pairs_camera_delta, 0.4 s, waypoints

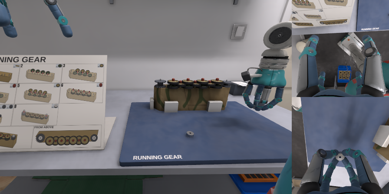R 381 30 412, 0 93 36, 54 -30 78, 16, tips 0 -15 122, 14 0 123, 0 14 123, -15 0 123. L -193 -100 166, 0 93 36, 73 -24 64, 126, tips 0 73 123, 73 0 123, 0 -73 123, -73 0 123. Base. Head -43 21. Camera 1078, 0 -93 -36

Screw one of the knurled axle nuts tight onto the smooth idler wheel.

R: position x=-15 y=-89 z=+71 rotation rx=-0.2 ry=-1.2 rz=+0.1 grip=-15 thumb thumb_x=+0 thumb_y=+8 thumb_z=-4 index index_x=-14 index_y=+0 index_z=-7 middle middle_x=+0 middle_y=-14 middle_z=-7 ring ring_x=+14 ring_y=+0 ring_z=-7 | L: position x=+0 y=+0 z=+0 | base forward=+0 left=+0 turn_left=+0.0
